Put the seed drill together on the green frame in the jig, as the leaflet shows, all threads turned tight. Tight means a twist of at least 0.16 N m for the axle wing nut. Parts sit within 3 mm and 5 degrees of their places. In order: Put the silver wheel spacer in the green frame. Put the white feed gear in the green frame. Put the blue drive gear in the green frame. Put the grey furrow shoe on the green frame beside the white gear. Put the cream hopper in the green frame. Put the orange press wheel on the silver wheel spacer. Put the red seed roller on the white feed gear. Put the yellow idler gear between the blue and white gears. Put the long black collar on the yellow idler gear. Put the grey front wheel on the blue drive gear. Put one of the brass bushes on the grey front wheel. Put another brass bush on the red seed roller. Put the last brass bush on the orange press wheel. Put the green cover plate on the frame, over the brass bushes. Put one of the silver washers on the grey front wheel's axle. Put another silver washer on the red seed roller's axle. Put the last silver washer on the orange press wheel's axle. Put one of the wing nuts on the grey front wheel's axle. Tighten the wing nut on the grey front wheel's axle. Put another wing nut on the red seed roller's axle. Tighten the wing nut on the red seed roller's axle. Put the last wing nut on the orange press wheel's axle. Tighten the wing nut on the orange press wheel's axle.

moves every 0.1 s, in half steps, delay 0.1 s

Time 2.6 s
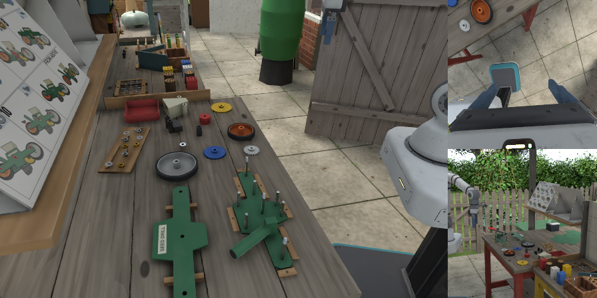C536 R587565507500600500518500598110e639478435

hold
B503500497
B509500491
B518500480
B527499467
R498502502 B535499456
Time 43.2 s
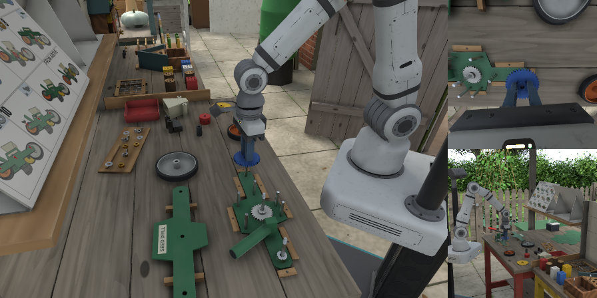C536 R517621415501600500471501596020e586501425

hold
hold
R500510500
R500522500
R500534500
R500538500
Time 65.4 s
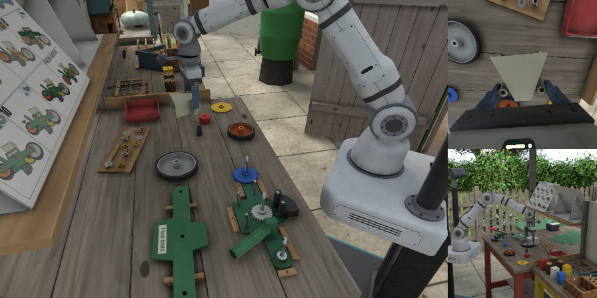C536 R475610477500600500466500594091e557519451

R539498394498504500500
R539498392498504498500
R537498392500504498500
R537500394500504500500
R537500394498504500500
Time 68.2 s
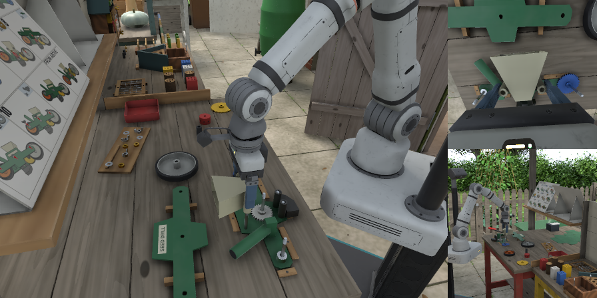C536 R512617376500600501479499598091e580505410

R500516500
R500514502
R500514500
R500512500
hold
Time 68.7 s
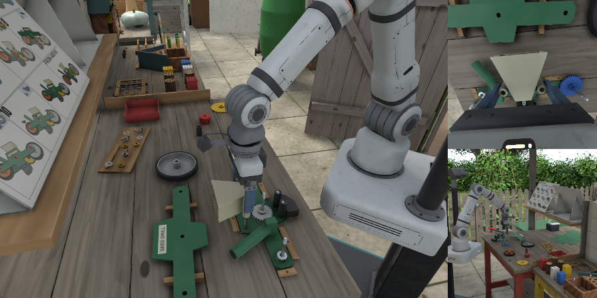C536 R512621376500600500480500598091e578506410

hold
hold
R500510500
R500522500
R500532500
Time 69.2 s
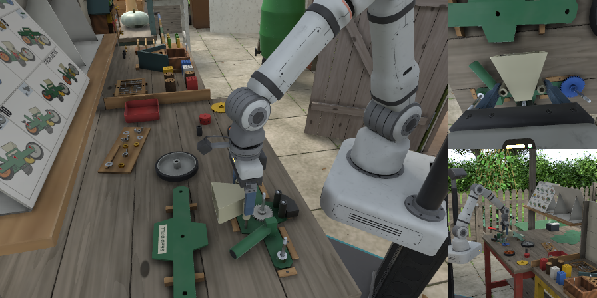C536 R512623376500600500480500598091e578506409

R498534500
R498532502
R498524500
R500516500
R500510500
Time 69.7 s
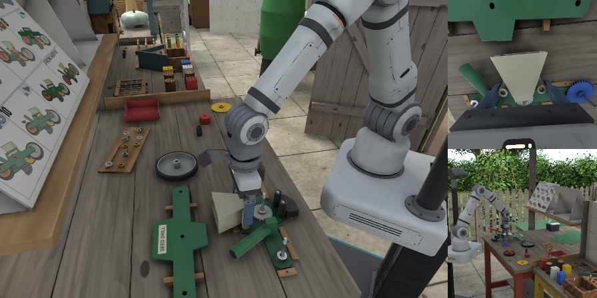C536 R512631376501600500480500598091e573509407

hold
hold
hold
R500500502500500500511
hold
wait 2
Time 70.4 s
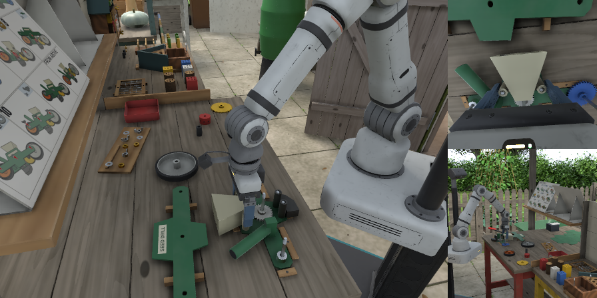C536 R512632376500600500480500598098e573509407

hold
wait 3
R500484500
R500464500
R500442502
R500430508500500500493
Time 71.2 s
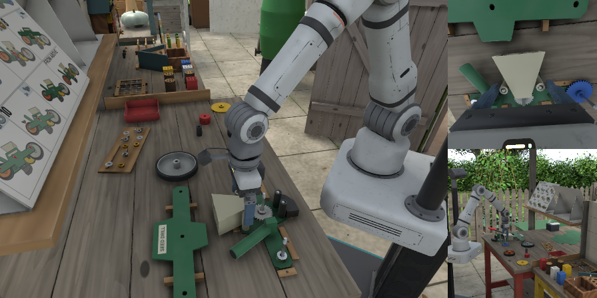C536 R512628376500600500480500598102e575508408

R501442535
R505466564
R506486589500500500493
R505496603
R506500609502500500493
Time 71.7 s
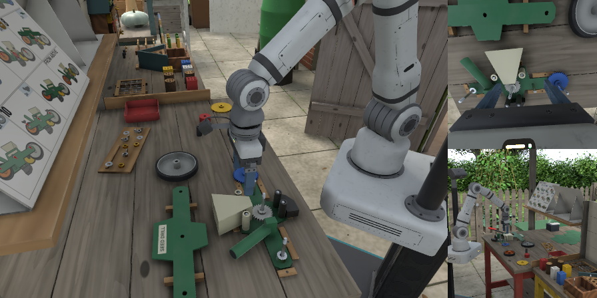C536 R513616388500600500480500598090e583503416

R507500611
R507500611502500500493
R507500611
R507500611500500500493
R507500611
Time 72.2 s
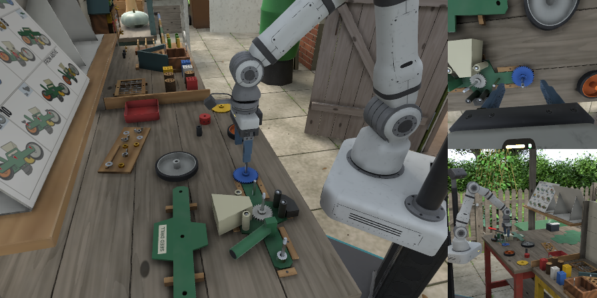C536 R514616418500600500480500598075e587501426

R507500611502500500493
R507500611
R507500611502498500493
R507500611
R505500611502500500493
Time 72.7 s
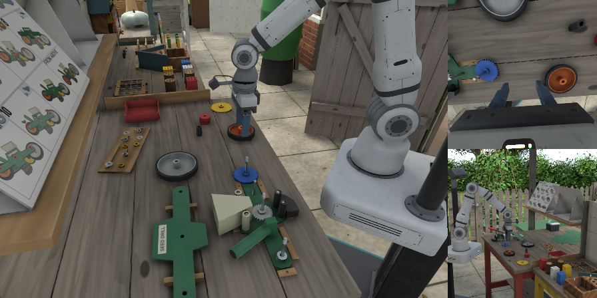C536 R516616447501600499479501598054e588500435

R506504609
R505518595502500500495
R503534575
R499540545
R501538522
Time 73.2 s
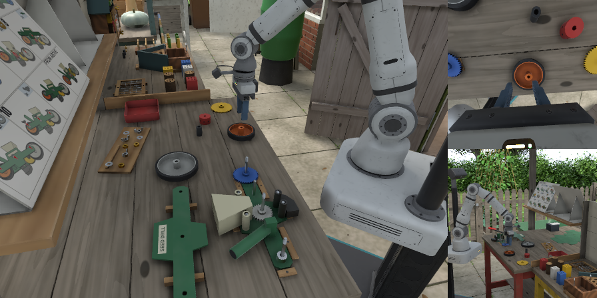C536 R517620473501600499479501598042e584503445

R501528506
R500516502
R500508500
hold
hold
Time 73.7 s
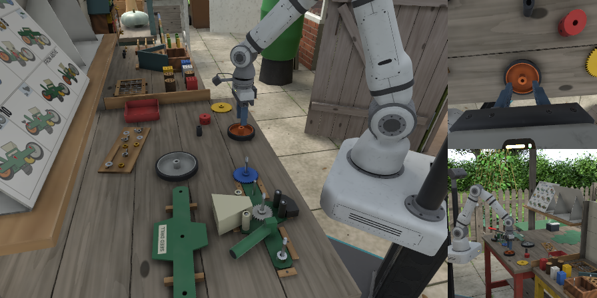C536 R517626476501600500479500598042e580505447

hold
hold
R500516500500500500493
R500532500
R500542500500500500494
R500540500
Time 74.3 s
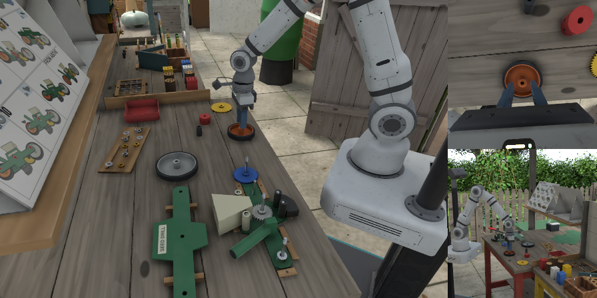C536 R517631476501600500479500598033e577506448

R500530500
R500520500
hold
hold
hold
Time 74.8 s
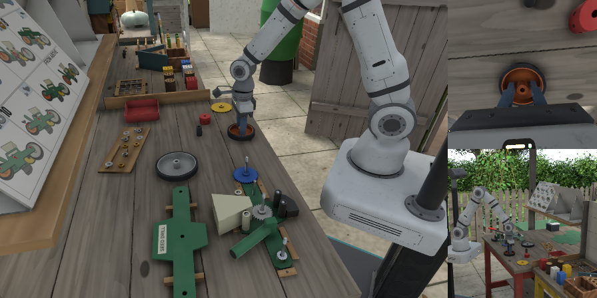C536 R517637475501600500479500598034e573508450

R500500500500500500466
hold
hold
hold
hold
hold
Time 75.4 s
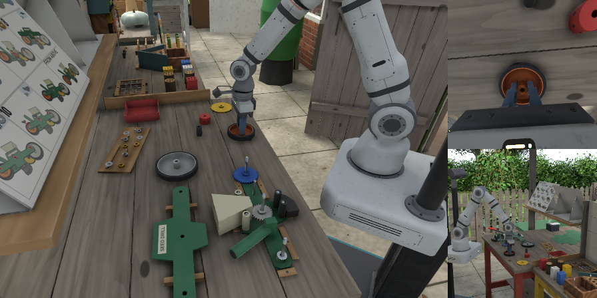C536 R517637476501600500479500598021e573508450

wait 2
R500482500
R500462500
R502432498
R502412489
R505410464
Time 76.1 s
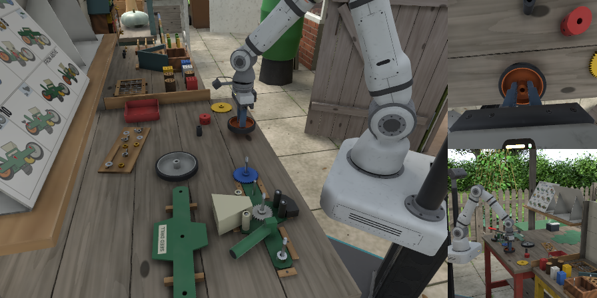C536 R517627475501600500479500598021e578506448

R507426433
R510456408
R511482394
R512494389
R511498387
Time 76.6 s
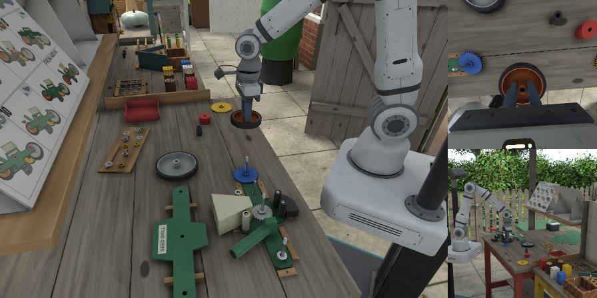C536 R520614454501600501479500598021e591500437

R513500387
R511500385
R511500385
R511498385
R511500387
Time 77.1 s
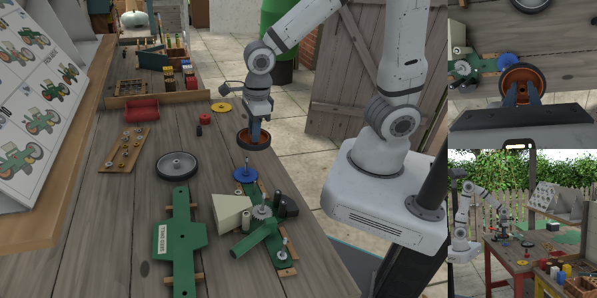C536 R523613424501600501479499598021e596498429

R511500387
R511500385
R511498385
R511498385
R511500387
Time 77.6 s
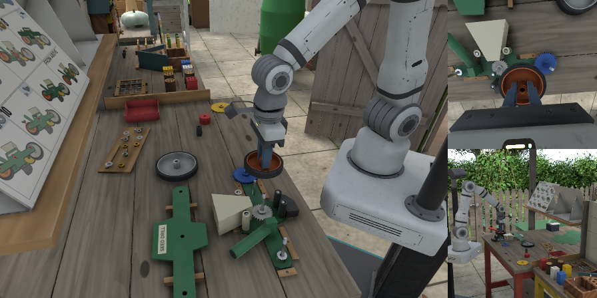C536 R526613397501600501479499598021e596498422

R509500388
R511500385
R511500385
R511500387
R509500396
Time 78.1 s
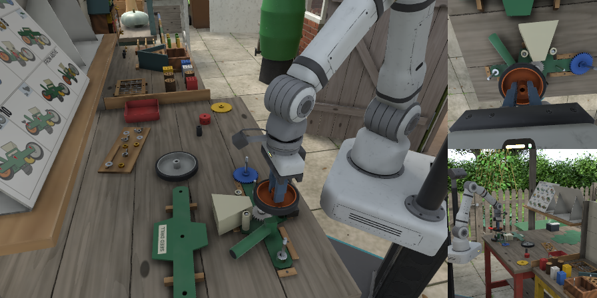C536 R530612365500600501479499598021e592501411

R508502409
R506508431
R505516454
R501516477
R498514492
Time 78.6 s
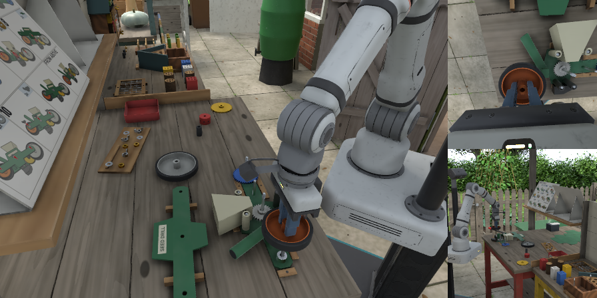C536 R532615346501600501479499598021e588505401

hold
hold
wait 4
R502506502
R502514502
R502516500
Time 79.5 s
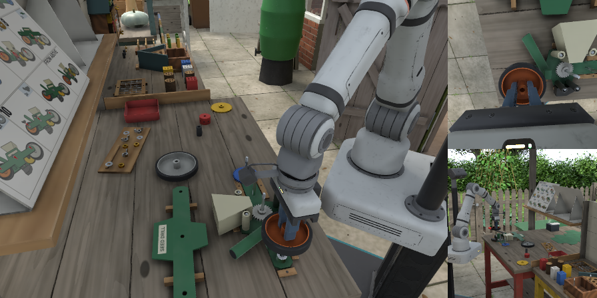C536 R532616346500600501479500598021e587506399

R500516500
R500514500
R500510500
R500504500
hold
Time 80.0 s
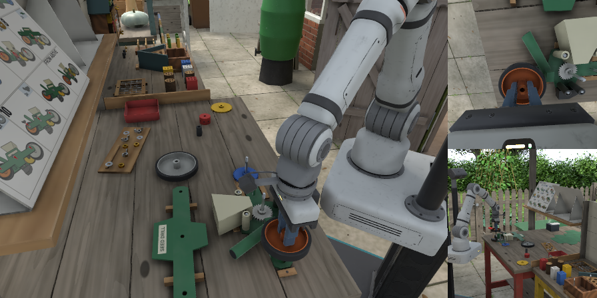C536 R532620346501600501479500598021e585507398

hold
R500512500
R500524500
R500536500
R500540500
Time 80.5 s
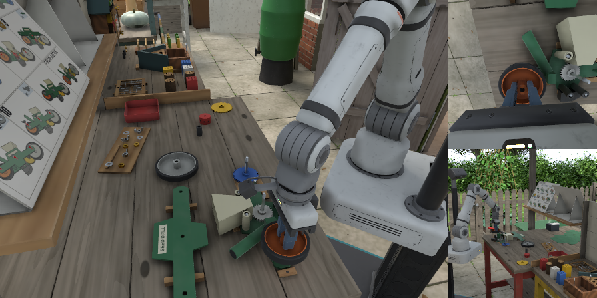C536 R532624346501600501479500598021e584507397

R500536500
R500528502
R500518502
R500510500
hold
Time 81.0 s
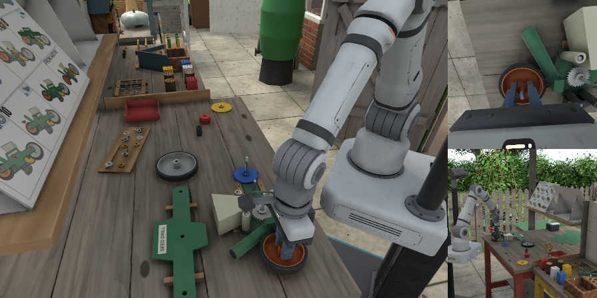C536 R532632346501600501479500598021e581510394

hold
R500500500
hold
hold
hold
hold
R500502500
hold
hold
R500502500500500500511
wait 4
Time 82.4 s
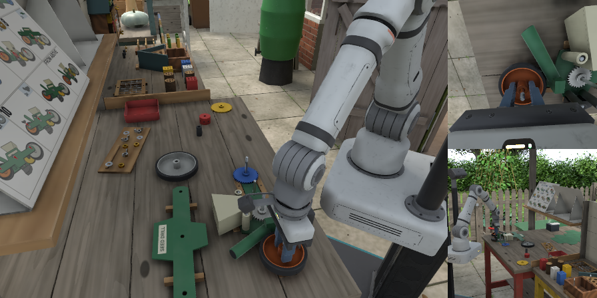C536 R532633346501600501479500598032e581510393

hold
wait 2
R500484502
R500464502
R500442500
R500432502500500500531
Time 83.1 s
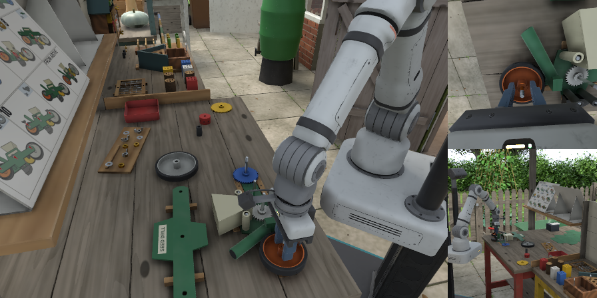C536 R532629346500600501479500598032e582509395

R495442517
R487462537
R479482566
R472494590
R469500605
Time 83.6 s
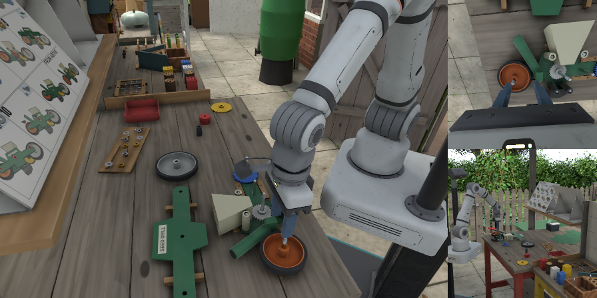C536 R529617354500600500479500598052e587504403

R467500609
R467500609
R465500609
R465500609
R465500609
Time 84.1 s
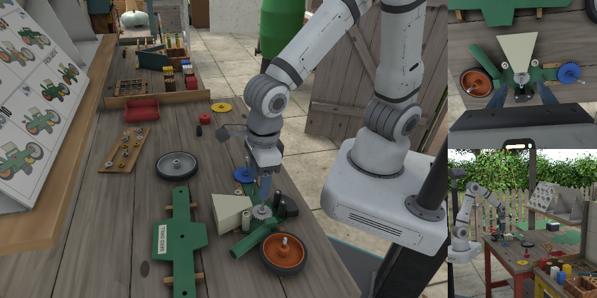C536 R521617382501600500479500598063e587502415

R465500609
R465500609
R465500609
R466500611
R466500611
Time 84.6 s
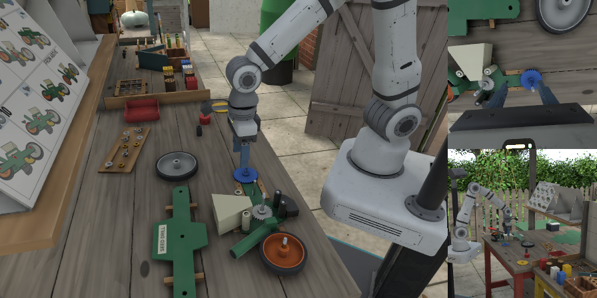C536 R511617411501600499479501598063e584502424

R465500609
R465500609
R465500609
R465500609
R465500609
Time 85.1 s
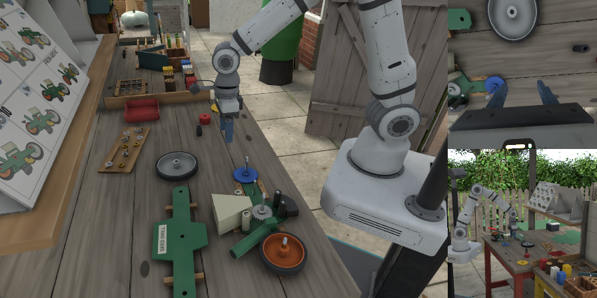C536 R502617440501600499479501598063e577504433

R465500609
R465500609
R465500609
R467500609
R467500609
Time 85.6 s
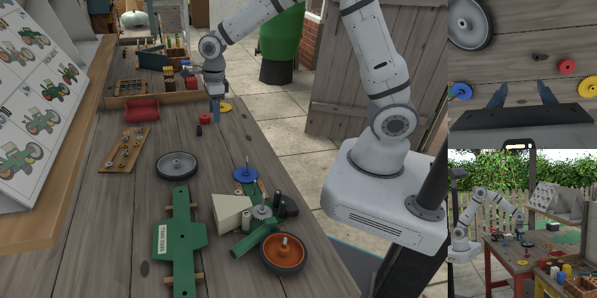C536 R493617469501600499479501598063e568510445

R467502607
R470516594
R477530576
R485538548
R492538522
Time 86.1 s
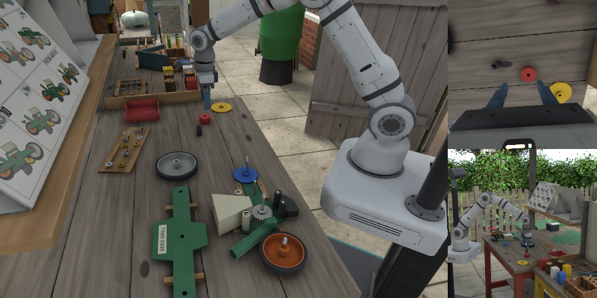C536 R485620495501600499479501598063e559520458

R497530507
R500518500
R500506500
hold
hold
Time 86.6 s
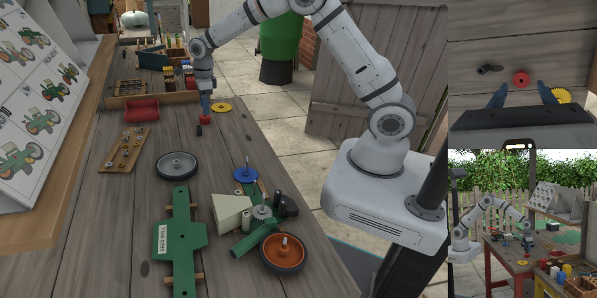C536 R484627498501600500479500598063e556523461

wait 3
R500510498500500500492
R502522498
R502534498
R500538498
R500534498
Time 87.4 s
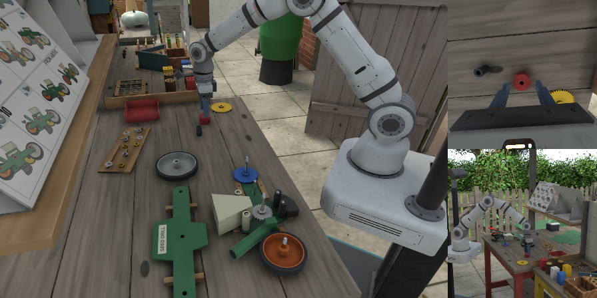C536 R484631497501600500479500598055e555524461

R500524500
R500516500
R500510500
hold
hold
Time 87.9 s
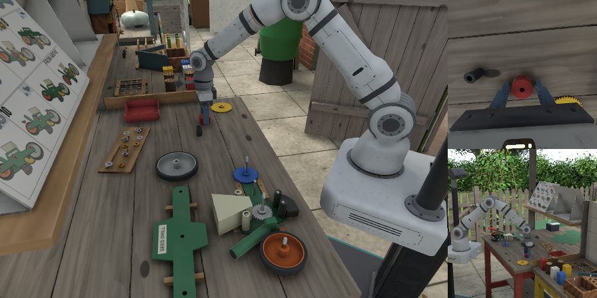C536 R484637497501600500479500598055e553527462

hold
R500500500
R500500500500500500460
R500500500500500500460
R500500500500500500460
R500500500500500500460
R500500500500500500490
